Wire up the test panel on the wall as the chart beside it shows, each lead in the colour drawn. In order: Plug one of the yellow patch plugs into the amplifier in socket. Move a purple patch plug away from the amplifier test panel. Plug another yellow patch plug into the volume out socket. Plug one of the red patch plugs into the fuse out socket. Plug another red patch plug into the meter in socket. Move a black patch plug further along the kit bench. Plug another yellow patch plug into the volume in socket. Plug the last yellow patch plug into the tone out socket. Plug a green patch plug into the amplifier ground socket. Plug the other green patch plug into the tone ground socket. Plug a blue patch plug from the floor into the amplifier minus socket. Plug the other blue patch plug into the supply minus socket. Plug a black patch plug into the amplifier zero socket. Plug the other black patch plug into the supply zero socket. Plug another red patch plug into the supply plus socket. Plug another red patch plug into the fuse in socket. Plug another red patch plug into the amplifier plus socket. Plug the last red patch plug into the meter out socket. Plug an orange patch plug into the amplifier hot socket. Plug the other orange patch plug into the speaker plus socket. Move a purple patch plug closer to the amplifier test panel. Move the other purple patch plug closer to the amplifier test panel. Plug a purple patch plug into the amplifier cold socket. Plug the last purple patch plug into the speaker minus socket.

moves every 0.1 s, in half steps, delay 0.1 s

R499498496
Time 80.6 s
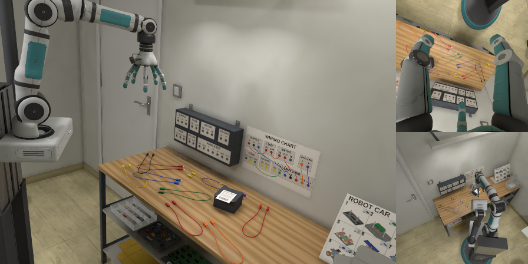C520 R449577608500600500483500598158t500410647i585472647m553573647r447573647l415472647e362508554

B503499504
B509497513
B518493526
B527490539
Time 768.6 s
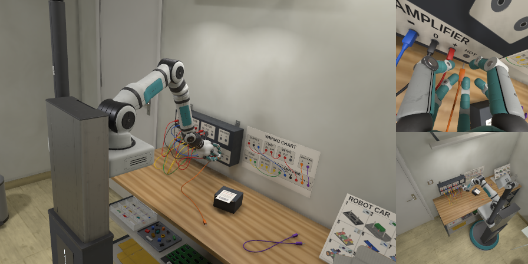C520 R543689671564565540533523408039t500464647i535489647m522529647r505508644l490491646e477558603

R500496496
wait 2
R502498495
R502496495
hold
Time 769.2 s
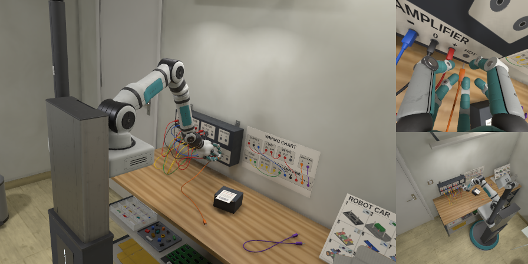C520 R543689670564565540533523408039t500464647i535489647m522529647r505508644l490491646e477558603

hold
hold
R501498497t500483500i492503500
hold
hold
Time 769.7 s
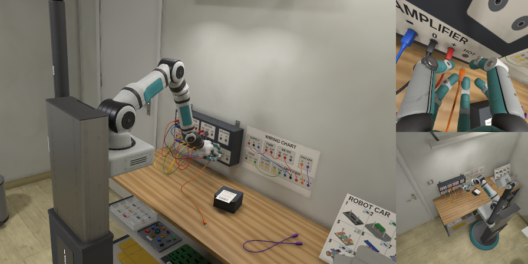C520 R544688670564565540533524408044t500455647i532490647m522529647r505508644l490491646e477558603

hold
hold
hold
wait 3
R505496502
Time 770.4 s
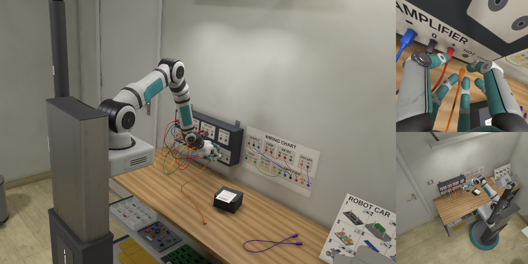C520 R544688670564565540533524408050t500447647i527492647m522529647r505508644l490491646e477558603

R509494507499502503500
R510494509
R507496508
R507498506
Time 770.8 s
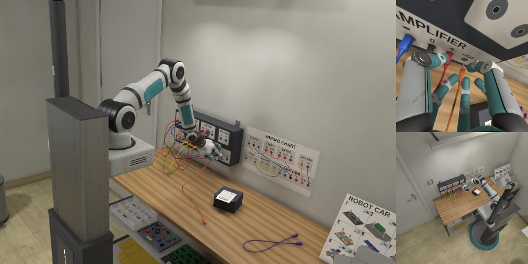C520 R546688673564566539532523408050t500447647i527492647m522529647r505508644l490491646e477559603

R507498502498500501500
R506500500
R504500500
R504500500
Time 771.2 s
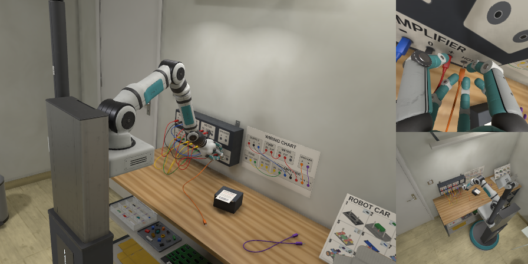C520 R547688674564567538532522408050t500447647i527492647m522529647r505508644l490491646e478560603

R504500500
R504500500
R504498500
R503496501
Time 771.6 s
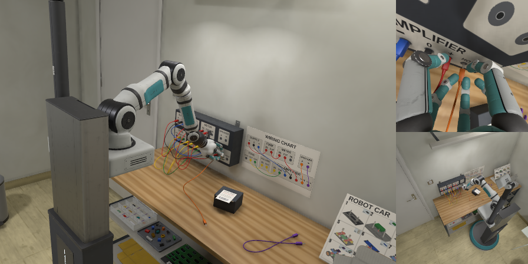C520 R548689674564567538532522408050t500447647i527492647m522529647r505508644l490491647e478561604

hold
hold
hold
hold
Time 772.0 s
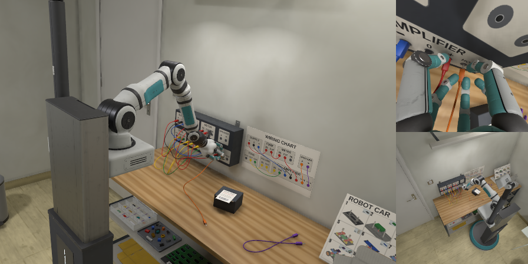C520 R548688675564567538532522408050t500447647i527492647m522529647r504508644l490491647e478561604

hold
R500498496506502493500
R500498496511502489500
R502500499508500493500
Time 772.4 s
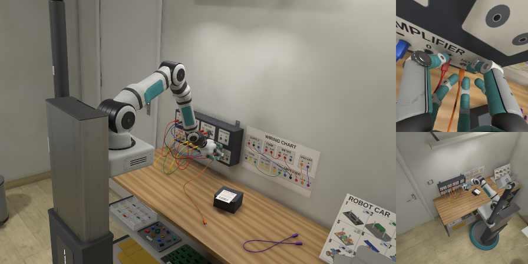C520 R548688674566563540532525409050t500447647i527492647m522529647r504508644l489491647e478562604

R507498502
R510496505
R511494507
hold
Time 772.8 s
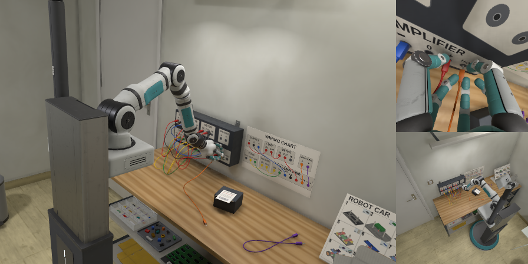C520 R548688675567562542533525409049t500448646i527492647m522529647r504509644l489492647e478562604

Rt500499501
R510496505502502499500
Rt500498501
Rt500496501
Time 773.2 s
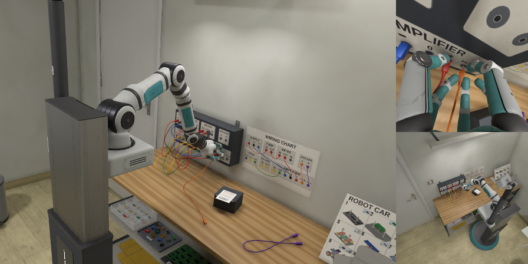C520 R548688675566562542534525409049t500449646i527492647m522529647r504509644l489492647e479562604

hold
hold
R510496503
R508496499
R506496498
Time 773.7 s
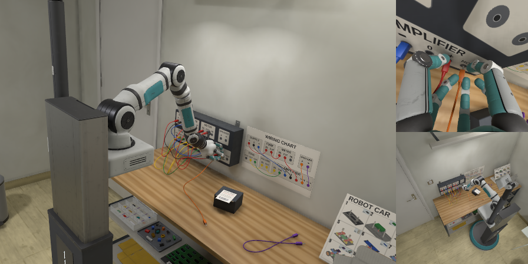C520 R548688675566562542534526409050t500448647i527492647m522529647r504509644l489492647e479562604

R506494498
R506494500
R510494503
R510494505
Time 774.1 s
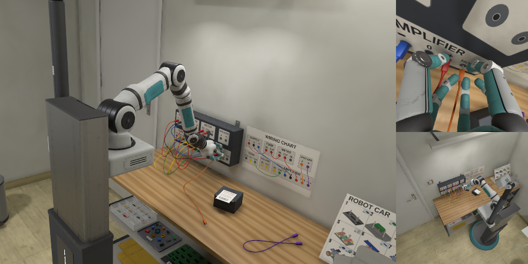C520 R548688675566562542534525409050t500448647i527492647m522529647r504509644l489492647e479562604

R513496506
R513496506
Rt500498500
hold
Rt500497500
hold
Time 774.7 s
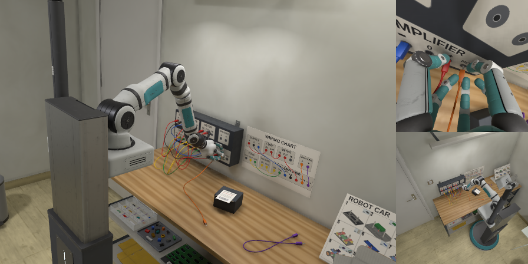C520 R548688675566562542534525409049t500448646i527492647m522529647r504509644l489492647e479562604

R510494503t500496500
R509494501t500496501
R506494500
R504494499
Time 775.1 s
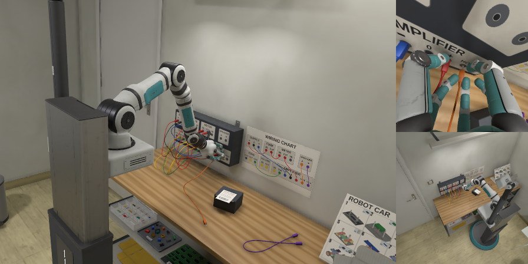C520 R548689675566562542534525409050t500447646i527492647m522529647r504509644l489492647e479562604

R506494500
R508494503
R510494505
R513494506
